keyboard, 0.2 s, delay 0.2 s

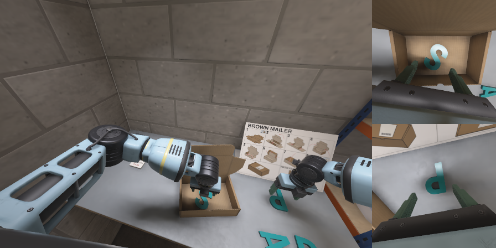R 439 581 270, 1 100 5, 97 0 -23, 89. L 77 552 271, 4 98 17, 98 0 -21, 78. Base. Camera 659, 0 58 81, 100 0 0

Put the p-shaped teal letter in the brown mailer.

R> f27 w1
